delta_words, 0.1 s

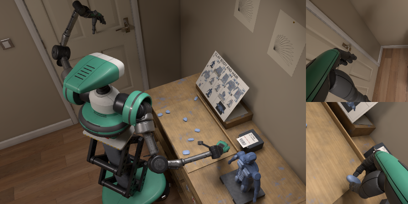R 281 1553 951, 4 99 11, 60 -11 80, 4, tips 15 32 125, 16 59 125, 6 44 64, -10 41 57, -21 40 52. L -436 1004 1580, 0 100 0, -47 0 -88, 96, tips 15 12 123, 21 -106 124, 4 -106 125, -13 -107 122, -28 -104 102. Base. Camera 1633, -6 74 67, 100 9 0

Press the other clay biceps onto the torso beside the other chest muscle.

R left 9 up 26 near 22 tipaway 10 cw 7 tipright 2 close 4t501511497i501490497m500500500r500500500l500500500 L right 0 B500500500
